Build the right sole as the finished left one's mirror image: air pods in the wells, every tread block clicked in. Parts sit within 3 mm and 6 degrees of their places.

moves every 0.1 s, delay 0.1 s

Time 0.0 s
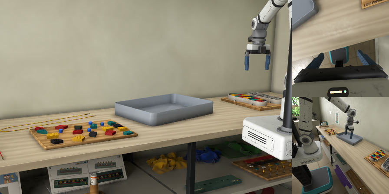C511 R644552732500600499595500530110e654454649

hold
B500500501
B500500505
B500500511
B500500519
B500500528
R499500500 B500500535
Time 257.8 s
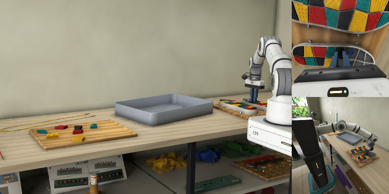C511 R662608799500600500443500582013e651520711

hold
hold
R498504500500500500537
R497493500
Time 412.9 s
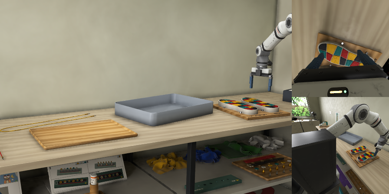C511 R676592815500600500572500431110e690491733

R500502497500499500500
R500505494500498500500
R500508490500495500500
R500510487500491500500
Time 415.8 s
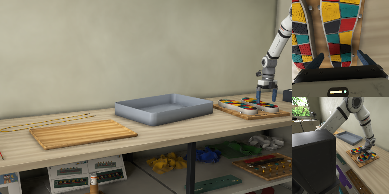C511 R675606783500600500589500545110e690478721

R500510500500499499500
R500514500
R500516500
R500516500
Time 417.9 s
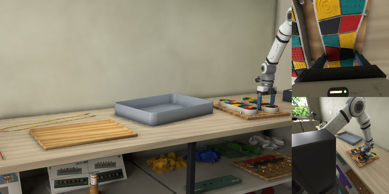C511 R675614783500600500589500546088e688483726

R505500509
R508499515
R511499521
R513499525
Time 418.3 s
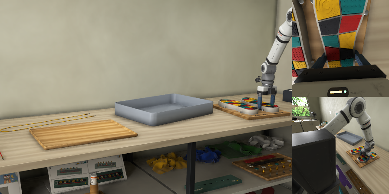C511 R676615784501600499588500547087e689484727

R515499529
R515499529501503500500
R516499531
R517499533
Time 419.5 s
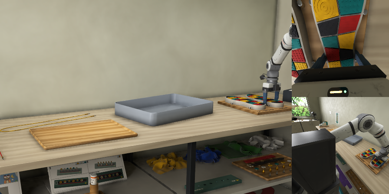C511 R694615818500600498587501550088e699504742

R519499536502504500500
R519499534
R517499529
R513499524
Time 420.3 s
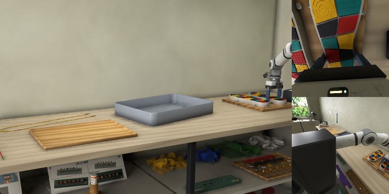C511 R706615838500600499587501549089e705527751

R503499505501502500500
R502499503501501500500
R502499502
hold
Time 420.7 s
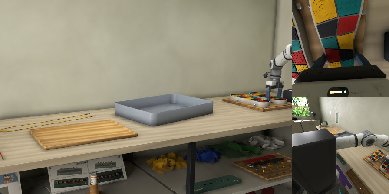C511 R706615839500600499587501549089e705527751

R502499502501500500500
hold
hold
R500500500500500500500
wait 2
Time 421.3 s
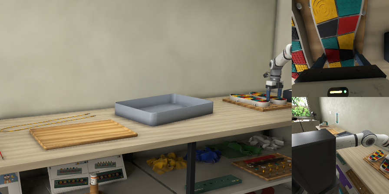C511 R706615839500600499587501550089e705527751

hold
R500500500500500500517
hold
hold
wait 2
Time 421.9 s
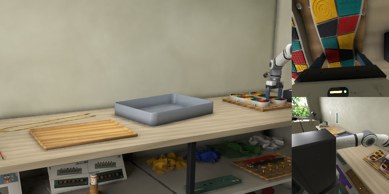C511 R706615839500600499587501550105e705526751

hold
R500499500
R501494501501501500500
R502486502
R501479501
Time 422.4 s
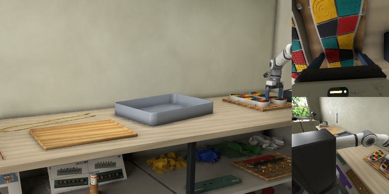C511 R706613839500600500587500549106e706525751

R500477500
R500483500
R500492500
hold
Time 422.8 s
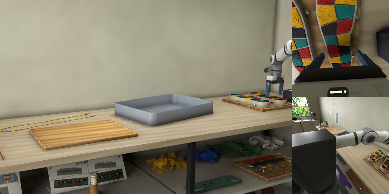C511 R706606840500600500587500549106e706522750

hold
R500490500
R500479499
R500467498
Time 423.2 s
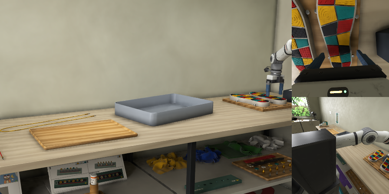C511 R706605840500600500587500549106e706521750

R500459496
R499452492
R500450487
R500452479
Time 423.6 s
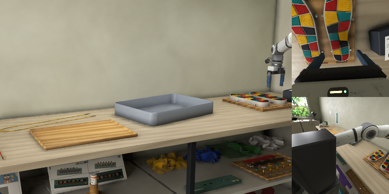C511 R706589838500600500587500549106e706512746

R500458471
R500469460
R500482452
R501492448
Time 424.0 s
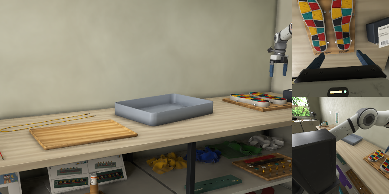C511 R706572827500600500587500549106e706493736

R501497449
R500499457
R500500468
R500501483
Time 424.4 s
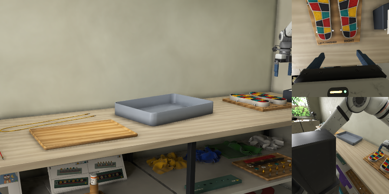C511 R706570805500600501587500549106e706474718

hold
hold
hold
hold
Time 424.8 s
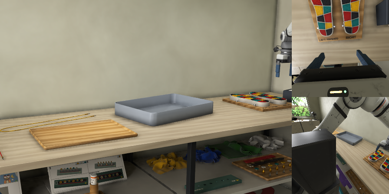C511 R706570802500600500587500549106e706473717

hold
hold
hold
hold
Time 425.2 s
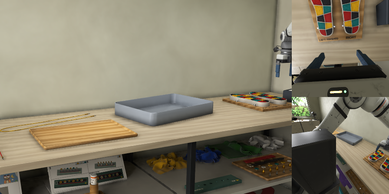C511 R706570802500600500587500549106e706473717

hold
hold
hold
hold
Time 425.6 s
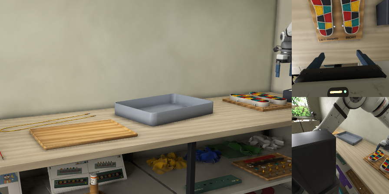C511 R706570802500600500587500549106e706473717

done
